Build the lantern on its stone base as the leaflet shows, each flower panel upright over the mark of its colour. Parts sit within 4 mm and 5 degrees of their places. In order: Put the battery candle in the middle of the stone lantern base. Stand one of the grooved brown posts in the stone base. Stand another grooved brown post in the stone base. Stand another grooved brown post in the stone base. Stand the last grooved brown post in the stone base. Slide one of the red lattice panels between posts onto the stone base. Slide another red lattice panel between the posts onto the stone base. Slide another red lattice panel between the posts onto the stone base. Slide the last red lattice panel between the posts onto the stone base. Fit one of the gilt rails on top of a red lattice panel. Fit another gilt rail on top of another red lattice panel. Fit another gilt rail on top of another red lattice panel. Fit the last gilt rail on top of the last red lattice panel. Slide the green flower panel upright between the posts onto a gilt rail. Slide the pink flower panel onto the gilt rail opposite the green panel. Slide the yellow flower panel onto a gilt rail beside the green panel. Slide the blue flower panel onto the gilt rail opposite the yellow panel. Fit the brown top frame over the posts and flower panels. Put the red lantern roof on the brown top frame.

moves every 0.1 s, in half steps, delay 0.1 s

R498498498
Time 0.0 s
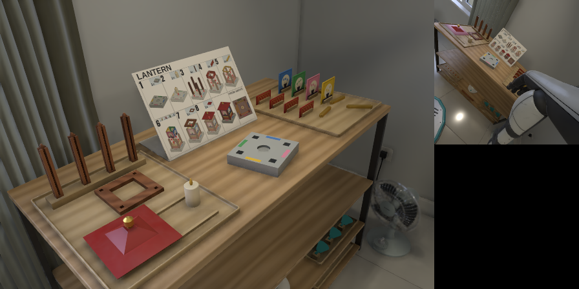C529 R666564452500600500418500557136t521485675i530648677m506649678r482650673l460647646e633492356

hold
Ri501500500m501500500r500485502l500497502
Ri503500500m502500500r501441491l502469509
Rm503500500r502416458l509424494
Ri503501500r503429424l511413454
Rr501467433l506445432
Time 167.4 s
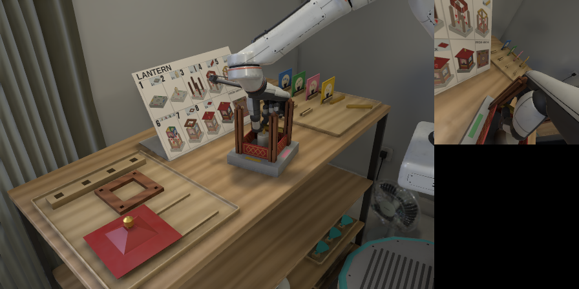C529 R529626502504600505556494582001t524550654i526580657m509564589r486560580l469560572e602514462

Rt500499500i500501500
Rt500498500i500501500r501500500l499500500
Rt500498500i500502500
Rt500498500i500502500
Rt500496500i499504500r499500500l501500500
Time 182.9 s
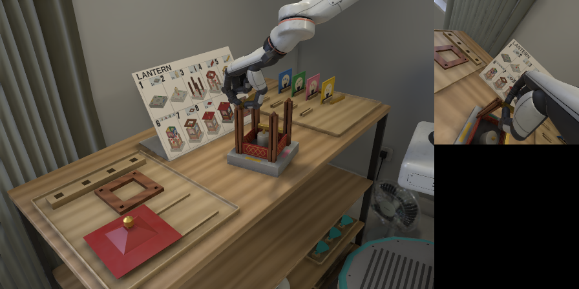C529 R512600489497600508420493560001t524550654i526580656m510564589r486561579l469560573e637494460

R500496498504498498500
hold
R502496500504498500500
R502496500504498498500
hold
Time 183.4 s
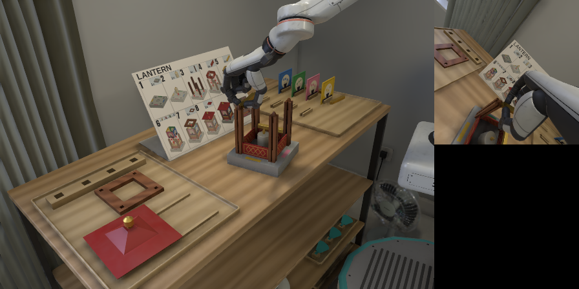C529 R512600489498599511419492558001t524550654i526580656m510564589r486561579l469560573e636495459

hold
R502498500
hold
R502498502498500502500
R502498502496500502500
R504498502496500502500
R504500502496500502500
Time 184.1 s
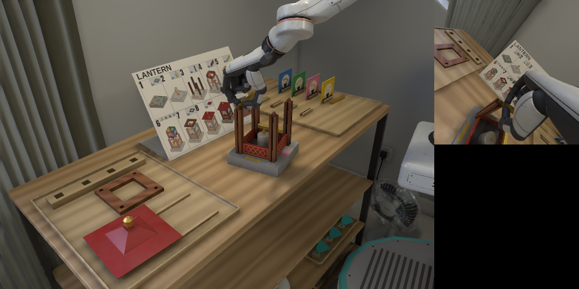C529 R511600488498599510419493558001t524550654i526580656m510564589r486561579l469560573e636495460

R504500502496500502500
R502498502496500502500
R502498502496500502500
R502498502496500502500
hold
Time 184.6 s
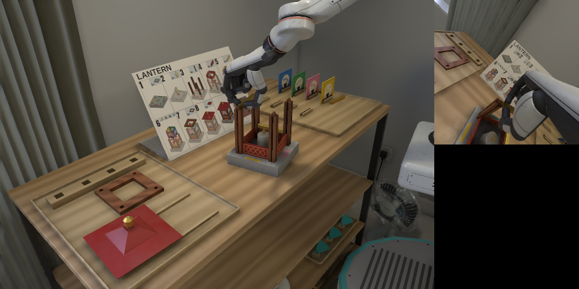C529 R511600488496600506419493558001t524550654i526580656m510564589r486561579l469560573e637494460

R504500502498500504500
R504500502496500504500
R504500502496500502500t502508498
R502498502496500502500
hold
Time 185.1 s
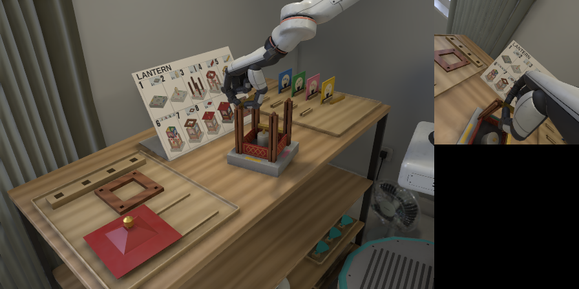C529 R511601488494600504419493558001t524550654i526580656m510564589r486561579l469560573e638494460

R502498500498500502500
hold
R504498502498500500500
hold
R502498502
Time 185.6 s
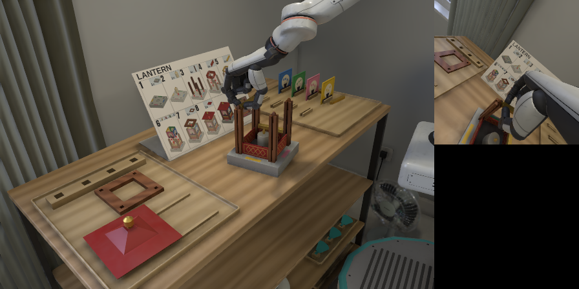C529 R511601488493600502419493558001t525550655i526580656m510564589r486561579l469560573e638494460

hold
hold
R502514500
R502532500502498500500
R502548500504496498500
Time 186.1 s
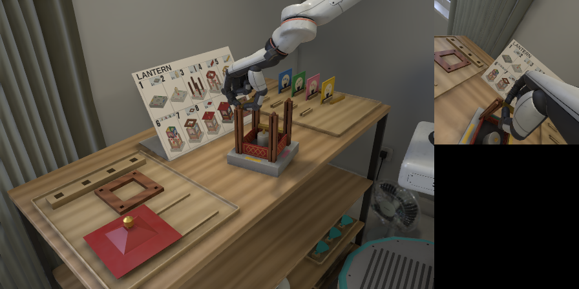C529 R511604488493600502419493558001t525550655i526580656m510564589r486561579l469560573e637494461

R502554502
R504560502502498500500
R504562502502498500500
R502554500
R504548500
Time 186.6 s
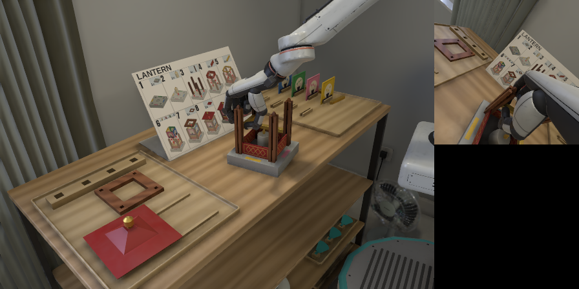C529 R511620489495600504417493556001t525550655i526580656m510564589r486561579l469560573e628498462

R504534500
R502522500
R502508500
hold
hold
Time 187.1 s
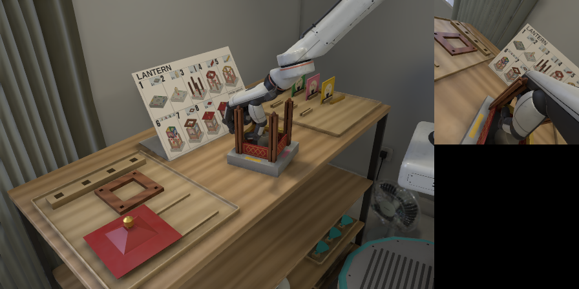C529 R511626488494600504417493556001t525550655i526580656m510564589r486561579l469560573e625499462

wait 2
R502500502t501504499i501496498
Rt499500500i500499500
Rt500499500i500501500
Rt500498500i500502500
Rt501498500i500502500
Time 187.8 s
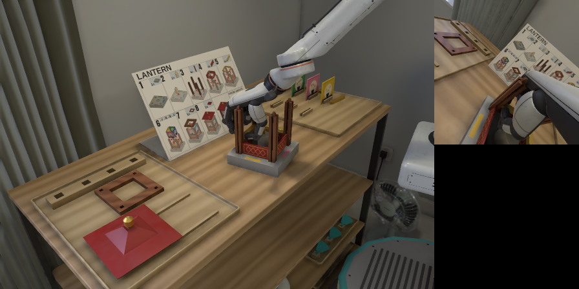C529 R511626488494600504417493556002t525549655i526581657m510564589r486561579l469560573e625499462

Rt500497500i499503500
Rt500496500i499505500m500498506r500498505l501498503
Rt499496500m500499508l500498504
Rt499496500m499499508r500497510l501497508
Rt499499500m499500509r500500506l501499504
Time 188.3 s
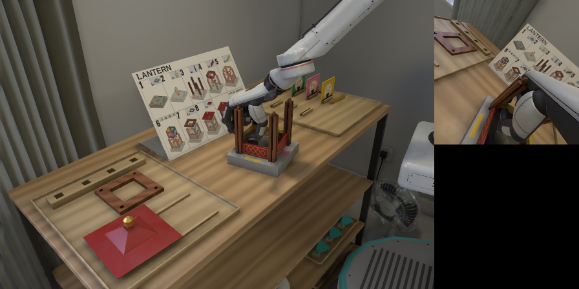C529 R511626488495600504417493556008t525545655i525587657m510562594r486559583l469558575e625499462

R502490502m500500503r500500505l501500502
R502478502m500500503r500500503l500500502
R504458504t500501500m500500503r500500503
R506442503498502500500t500502500m500499505r500500503l500500502
R511426509498508500500m500500503r500499502l501500502
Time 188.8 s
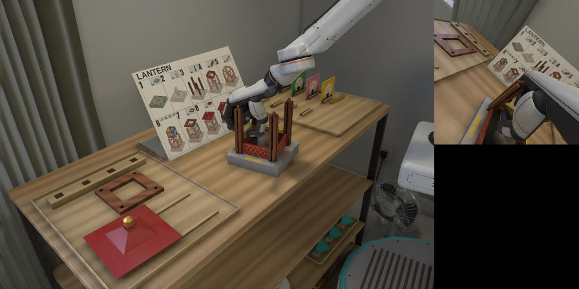C529 R512620489494600504418493556009t524544655i525588657m509562602r486558592l469556582e629497462

R520412518500516500500m500500502l501500502
R533410527500526500500r500499501
R541418534500534500500l500499502
R544434540500536498500
R544448542500538498500
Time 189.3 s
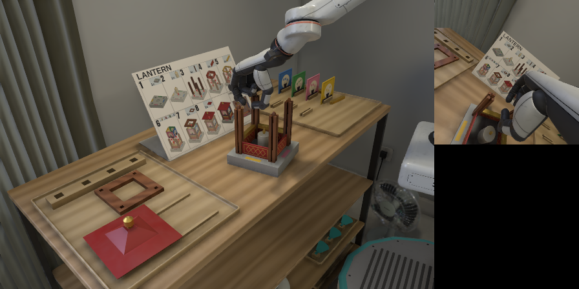C529 R519598495494600504432492573008t524545655i525588657m509561605r486557594l470556584e643493460

R544462542500538498500
R546468542500538498500
R546474542500540496500
R544478540500540498500l501500500
R544482540500538498500
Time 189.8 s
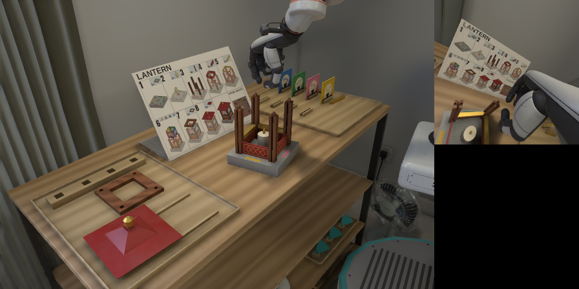C529 R531589506496600505463494593008t524546655i525588657m509561605r486557594l469555585e648492460

R546486542500538498500
R544488544502538498500
R544490542502538498500
R544494542500540498500
R546496542500540498500
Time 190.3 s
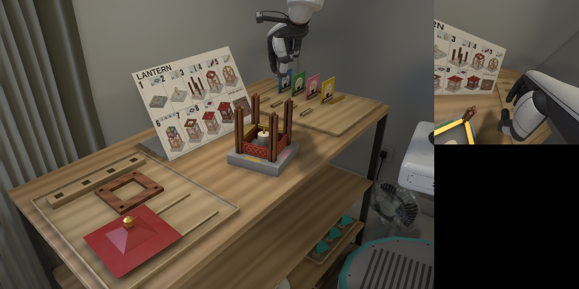C529 R543585517497600505498495600008t524546655i525588657m509561605r486557594l470555585e647492461

R544498542502538498500
R544498542502538498500
R544500544500540498500
R546502542500540498500
R546504542502538498500
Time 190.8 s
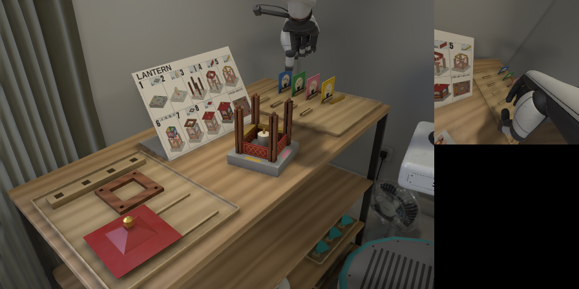C529 R555585528498600505534496594008t524546655i525588657m509561605r486557594l470555585e644493463

R544504542502538498500
R546506544500540498500
R546506544500540498500
R544508542502538498500
R544508542502538500500
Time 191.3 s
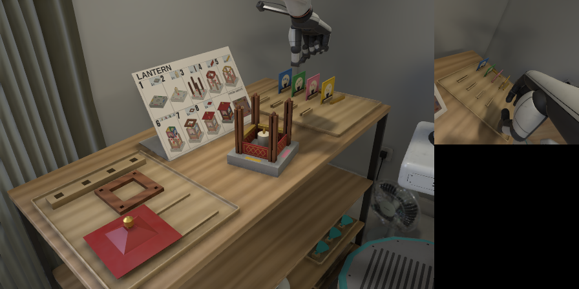C529 R567586539500600505565496576008t524546655i525588657m509561605r486557594l470555585e640494468

R546510542502540500500
R546510542502538498500
R544512540500538498500
R544512540500538500500
R546514540500538500500
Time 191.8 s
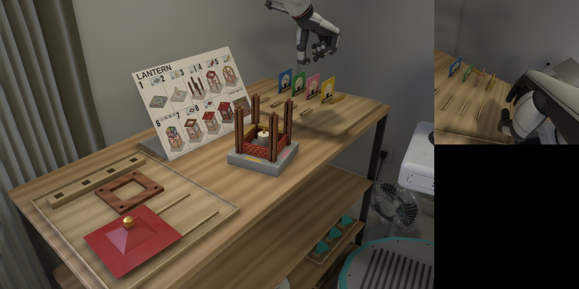C529 R579589550502600505588496547008t524546655i525588657m509561605r486557594l470555585e635497475

R546512540502538498500
R544514542502538498500
R544516542500538500500
R546518540500538500500
R546518540502538500500
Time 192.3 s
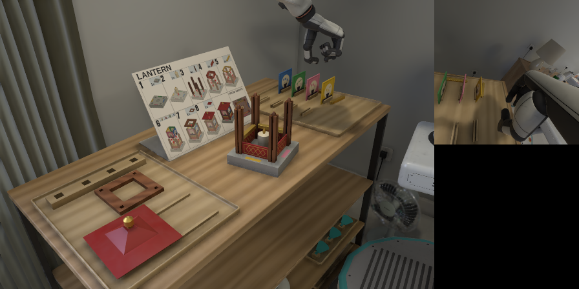C529 R592594562503600504599497512008t524546655i525588657m509561605r486557594l470555585e631501485

R544518538502536500500
R544518540500536500500
R544520540500538500500
R546522540502538500500
R546524540502538498500
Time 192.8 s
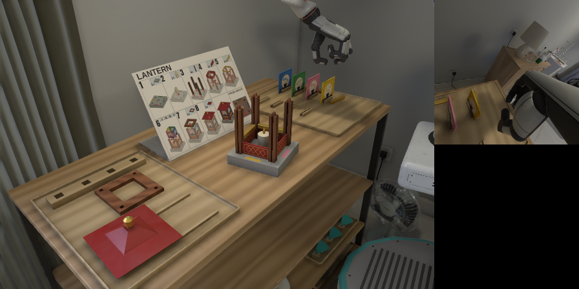C529 R602599571504600503598497480008t524546655i525588657m509561605r486557594l470555585e630506495

R544524538500536500500
R544528540500536500500
R546530540502538500500
R546534538502538500500
R546536540502538500500
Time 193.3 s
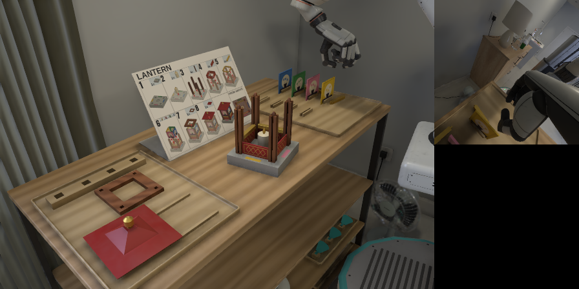C529 R616607583506600502582496443008t524546655i525588657m509561605r486557594l470555585e631517512

R542542538502534500500
R537548533502530500500
R528552524502524500500
R517556512502514502500
R506562503502504502500
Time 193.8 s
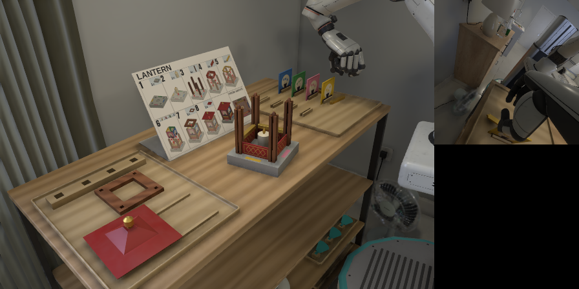C529 R625619592507600500564496423008t524546655i525588657m509561605r486557594l470555585e634526523

R502566500
R500556498
R500544498
R500524498
hold
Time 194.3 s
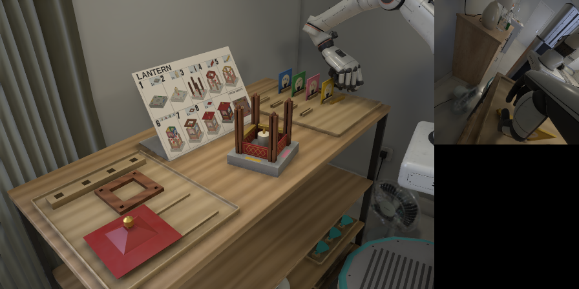C529 R626636593507600501562496422008t524546655i525588657m509561605r486557594l470555585e633533527

hold
hold
hold
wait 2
R499498494
hold
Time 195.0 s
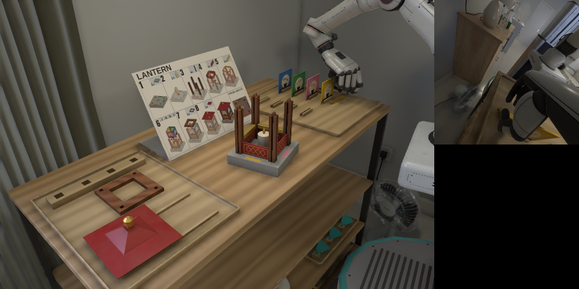C529 R626637593506600501562497422008t524546655i525588657m509561605r486557594l470555585e633532527

hold
hold
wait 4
R500500498t500498500i500502500
R498504500
R496506502t500498500
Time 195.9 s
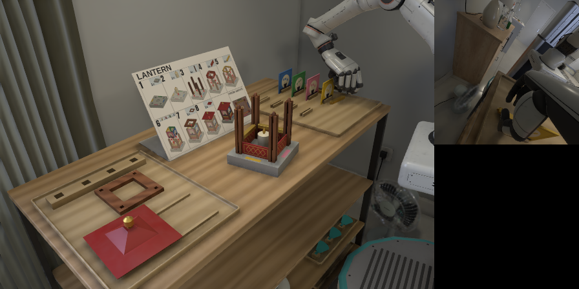C529 R625637592506600501562497422009t524545655i525589657m509561605r486557594l470555585e632533527

R496508502
R498508502
R500508500
R500508498
R500508498500502498500
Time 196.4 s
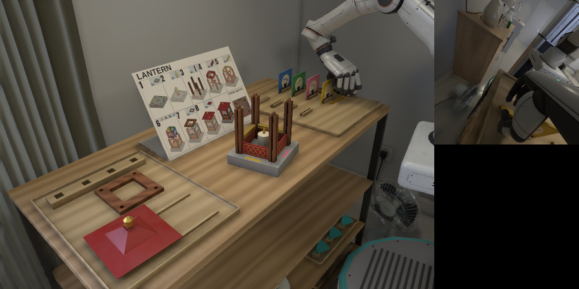C529 R625639593507600501562497422011t524543655i525590657m509562605r486557594l470555585e632535528

R502508498
R502508498500500500500
R502508498
R500508498
R500508498
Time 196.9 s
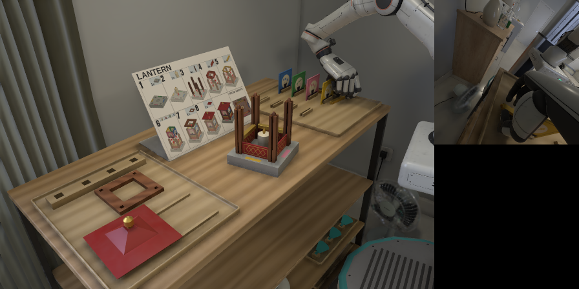C529 R625642593507600500562496421011t524543655i525590657m509562605r486557594l470555585e631537529

R500508498
R502506498
R502498498
hold
hold
R500498498
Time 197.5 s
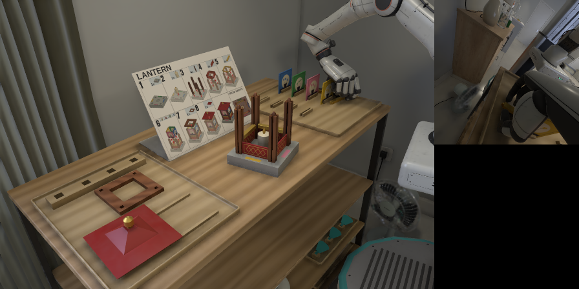C529 R625643593507600501562496421011t524543655i525590657m509562605r486557594l470555585e631537529

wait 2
Rt500503500i500497500
Rt500506500i500495500
Ri500495500
Ri501494500
Rt500502500i501494500
Rt500502500i501494500
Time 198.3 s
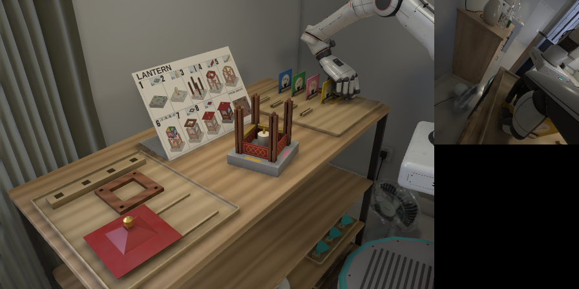C529 R625643593507600500562496421001t524549655i526583657m509561605r486557594l470555585e631537529

Rt500499499i500499499
Rt501502498i501497497m500500498r500500498l500500498
Rt501506497i501494496m500499495r500500496l501500496
Rt501508496i501492496r500500496
R502496498t501508497i501492497m500500495r500500496l501501496
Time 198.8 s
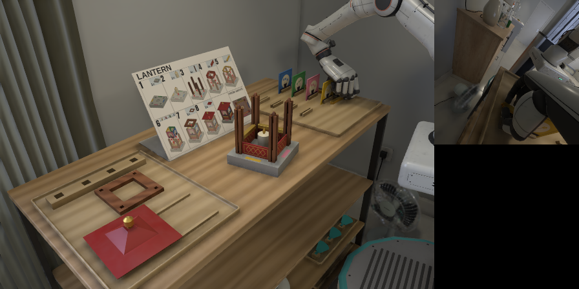C529 R625644593507600500562496421000t525550654i526580656m509561601r486557590l470555581e631537529

R502486498t501508497m500500495r500500496l501501496
R500474498r500500496
R500456498m500500496r500501496l500501497
R500440498m500500496r500501496l500501497
R500424500
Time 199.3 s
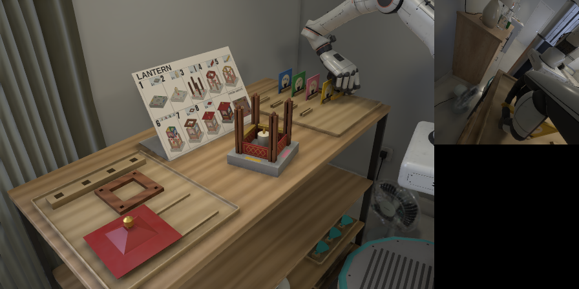C529 R624635593507600501562496422000t524550654i526580656m509561594r486557585l470557576e632533527

R500416500m500501496r500501496l500501497
R497422494500498498500
R491434487498496498500
R475444470498488498500m500502498r499502498l500501499
R458446454500480500500
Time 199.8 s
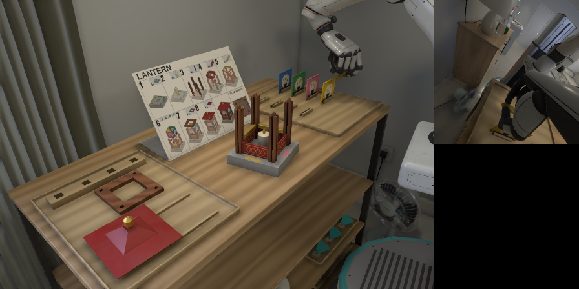C529 R622615591507600501565496424000t524550654i526580656m509563590r486559581l469559573e633525521

R442452437500472500500
R435458428498468498500r500502499
R431464424498466498500
R429468422498464498500
R428472420498464498500
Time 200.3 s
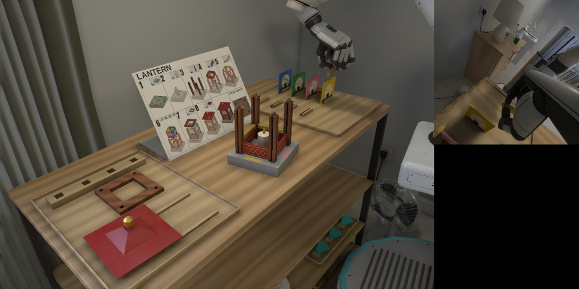C529 R606605574506600503583496445001t524550654i526580656m509564589r486561579l469559572e628514507

R429476422498466500500
R429478422498466500500
R431480422498464500500
R428482420498464500500
R426482420498464500500
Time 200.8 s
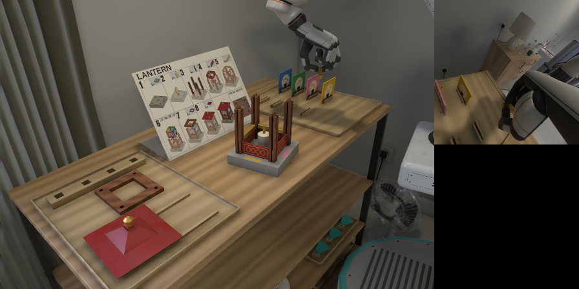C529 R585599554506600505597495477001t524550654i526580656m509564589r486561579l469559572e624507491

R429486422498464500500
R431486424498464500500
R429486422498464500500
R429486422498464500500
R429488422498464500500
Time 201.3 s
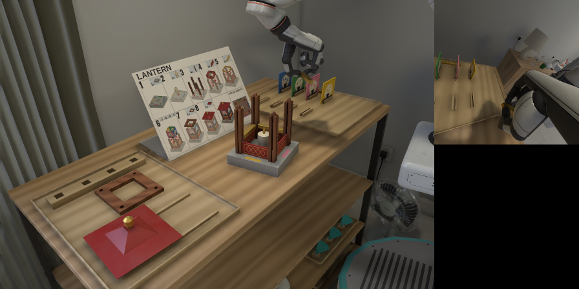C529 R562595530505600506599494515001t524550654i526580656m509564589r486561579l469559572e618505477

R429490422498464502500
R429492422498464502500
R429492424498464502500
R429492422498462502500
R429492424500462502500
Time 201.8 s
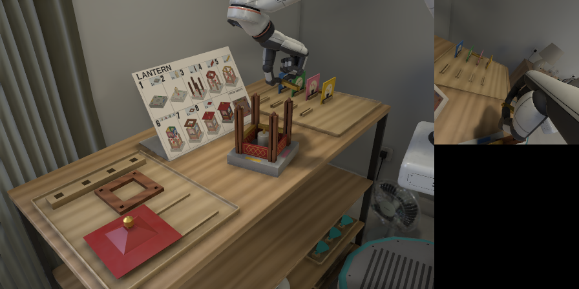C529 R542593509504600506588493548001t524550654i526580656m509564589r486561579l469559572e611507466

R429494422500462502500
R429496424498464502500
R431498428498466502500
R433498430498466502500
R442500437498468502500
